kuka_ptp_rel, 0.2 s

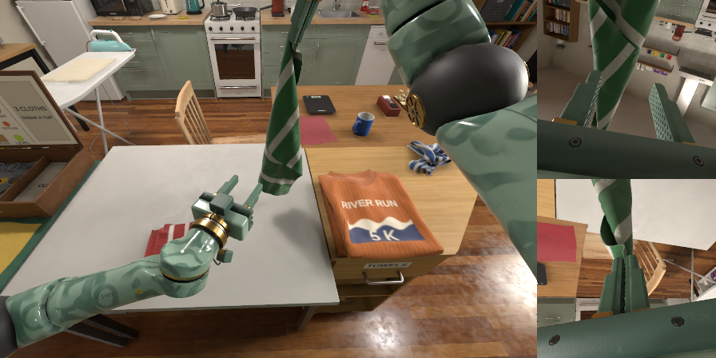R joints 101 -5 -24 46 101 -148 62, 622 -51 1293, 30 26 -92, -54 84 7, 1. L joints 36 37 -68 129 -16 -66 89, 473 52 1033, 91 -40 -8, 40 92 2, 51. Torso joints 359. Base. Head 0 46. Camera 140 1 1397, 70 0 -72, 0 -100 0

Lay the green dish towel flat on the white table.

R: PTP_REL {A1 0.86, A2 1.19, A3 -3.75, A4 -0.30, A5 2.71, A6 1.00, A7 -4.12}
R: GRIP(0.0)
L: PTP_REL {A1 0.59, A2 1.60, A3 -0.17, A4 0.09, A5 -0.24, A6 2.49, A7 0.27}
